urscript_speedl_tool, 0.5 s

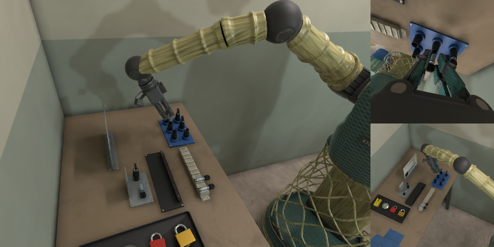R -31 560 785, 48 87 10, -34 8 94, 19. Base. Camera 676, 5 61 79, 100 -9 0

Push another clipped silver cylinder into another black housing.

speedl(in_tool([0.011, 0.002, 0.022, 0.02, -0.01, -0.01]), a=5)
rq_move(255)
set_base([0.000, 0.000, 0.000])
